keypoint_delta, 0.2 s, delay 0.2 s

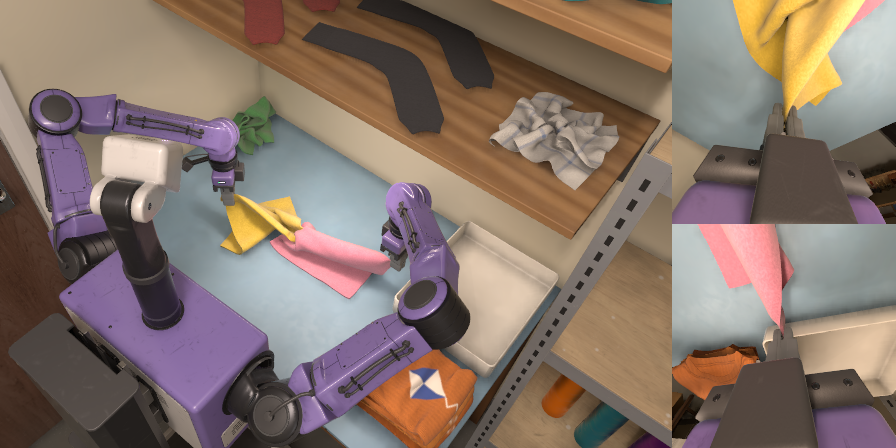R 188 1073 793, 2 100 -1, 65 0 76, 2. L -228 1083 991, 0 100 0, 0 0 -100, 8. Base. Camera 1189, 3 76 65, 100 -4 0

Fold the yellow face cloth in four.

R502500498503500504497500497 L496500502499499505499499496 B500500500
